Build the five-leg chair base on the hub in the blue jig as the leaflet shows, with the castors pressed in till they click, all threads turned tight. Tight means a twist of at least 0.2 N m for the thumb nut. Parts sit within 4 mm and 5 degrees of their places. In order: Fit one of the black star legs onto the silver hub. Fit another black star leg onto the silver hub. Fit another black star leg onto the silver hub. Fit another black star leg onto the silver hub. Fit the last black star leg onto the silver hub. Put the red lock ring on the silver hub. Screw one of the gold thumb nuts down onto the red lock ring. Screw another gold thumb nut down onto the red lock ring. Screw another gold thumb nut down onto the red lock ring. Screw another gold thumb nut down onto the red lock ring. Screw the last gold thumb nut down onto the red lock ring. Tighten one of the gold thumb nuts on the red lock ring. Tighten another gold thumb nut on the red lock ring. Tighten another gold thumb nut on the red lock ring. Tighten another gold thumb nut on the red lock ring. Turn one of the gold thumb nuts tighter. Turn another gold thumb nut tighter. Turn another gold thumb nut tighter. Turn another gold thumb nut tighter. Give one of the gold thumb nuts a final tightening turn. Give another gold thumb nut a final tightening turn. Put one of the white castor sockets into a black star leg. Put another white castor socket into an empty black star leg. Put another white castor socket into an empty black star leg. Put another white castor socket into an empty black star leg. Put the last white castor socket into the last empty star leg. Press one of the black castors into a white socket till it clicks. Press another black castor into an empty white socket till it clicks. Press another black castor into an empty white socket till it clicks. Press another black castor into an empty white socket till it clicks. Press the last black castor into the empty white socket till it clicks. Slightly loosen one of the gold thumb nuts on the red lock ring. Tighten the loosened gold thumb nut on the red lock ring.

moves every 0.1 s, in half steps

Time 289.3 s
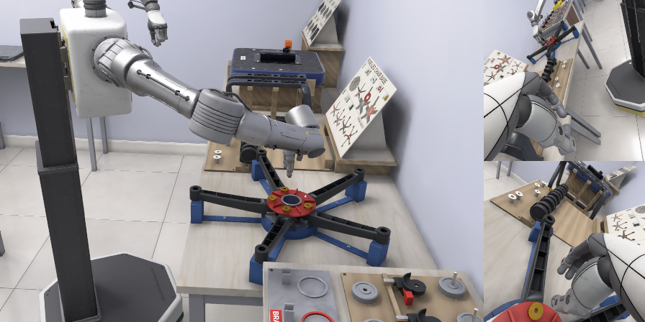C527 R544668580499600500508500600035t514525634i525576635m507576635r489544571e489592493 L411625779500600500447500585004t517464622i519434624m507453580r489457571e335552752

R492496610501494498500
R489496608501494498500
R484498608501492498500
R480498608502492501500
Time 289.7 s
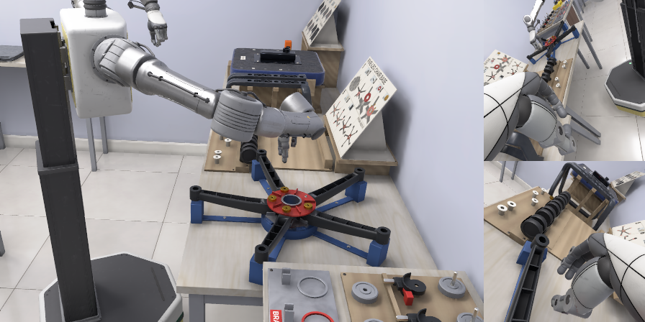C527 R541668604500600500503500600035t514525634i525576635m507576635r489544571e501597506 L411625779500600500447500585004t517464622i519434624m507453580r489457571e335552752

R473498606502494501500
R469498606501494498500
R465496604501494498500
R464496603500494500500
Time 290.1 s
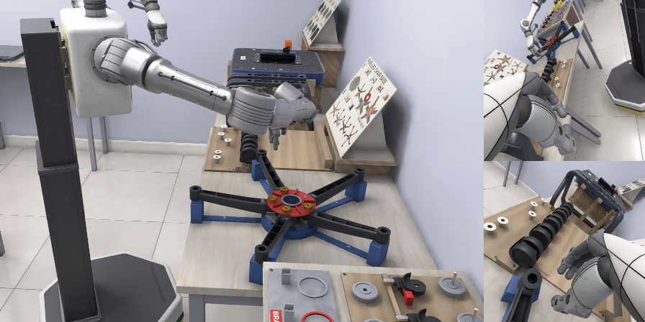C527 R535668628500600500499500600035t514525634i525576635m507576635r489544571e510599522 L411625779500600500447500585004t517464622i519434624m507453580r489457571e335552752

R465498602500492500500
R464498603503492499500
R465498602503494499500
R464496603501494498500
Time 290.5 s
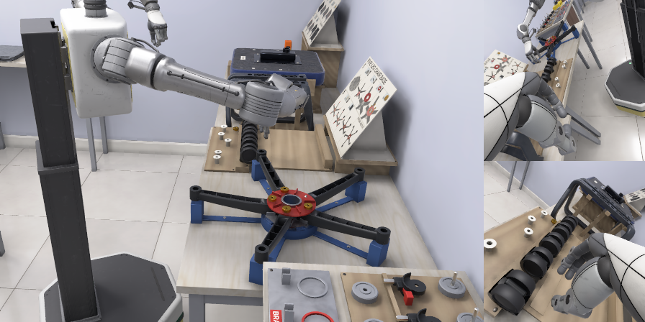C527 R528668647500600500494500600035t514525634i525576635m507576635r489544571e517601540 L411625779500600500447500585004t517464622i519434624m507453580r489457571e335552752

R462498602501494498500
R462498602503494499500
R465498602502492501500
R465496602500492500500
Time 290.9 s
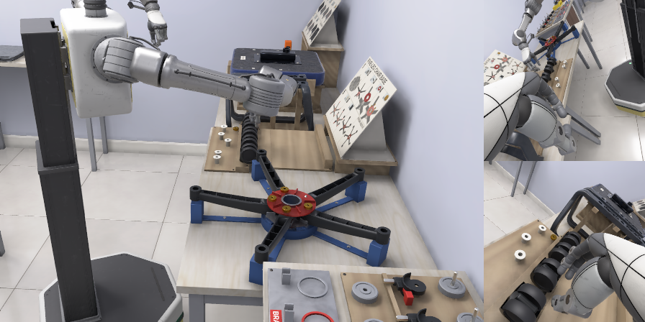C527 R520668673499600499488500599035t514525634i525576635m507576635r489544571e519603562 L411625779500600500447500585004t517464622i519434624m507453580r489457571e335552752

R465498602501494498500
R463496601503494499500
R463496601503494499500
R465498602501494498500
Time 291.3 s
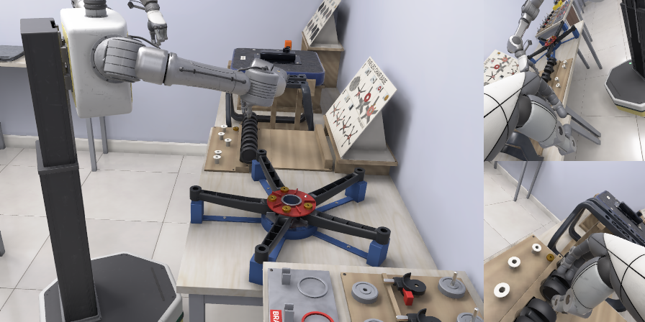C527 R512668696499600499483501599035t514525634i525576635m507576635r489544571e517604584 L411625779500600500447500585004t517464622i519434624m507453580r489457571e335552752

R465498602501494498500
R465498602504494497500
R466508595504494497500
R470522584503494499500
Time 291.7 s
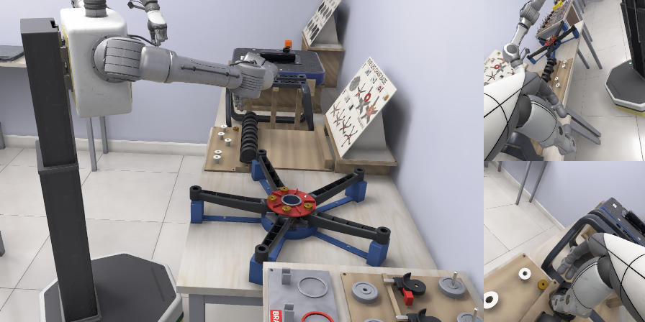C527 R504670717499600499478501598035t514525634i525576635m507576635r489544571e509606607 L411625779500600500447500585004t517464622i519434624m507453580r489457571e335552752

R479542559
R488558534
R495564513
R500562500
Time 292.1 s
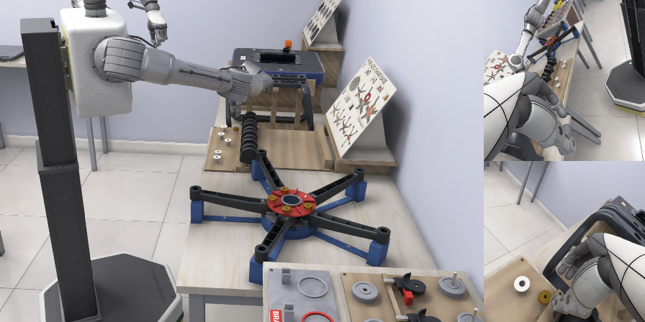C527 R502682725499600500477500597035t514525634i525576635m507576635r489544571e499614618 L411625779500600500447500585004t517464622i519434624m507453580r489457571e335552752

R502550496
R499536497501498498500
R500518496
hold
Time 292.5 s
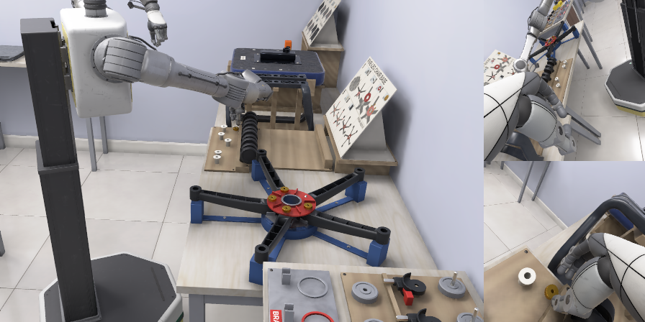C527 R502689725500600500476500597035t514525634i525576635m507576635r489544571e496619619 L411625779500600500447500585004t517464622i519434624m507453580r489457571e335552752

hold
hold
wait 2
R498496495
hold
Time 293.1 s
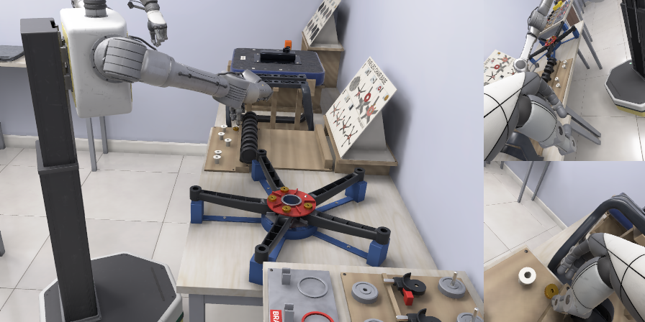C527 R502689724500600500476500597035t514525634i525576635m507576635r489544571e496619619 L411625779500600500447500585004t517464622i519434624m507453580r489457571e335552752

hold
hold
R497510496
R497522496
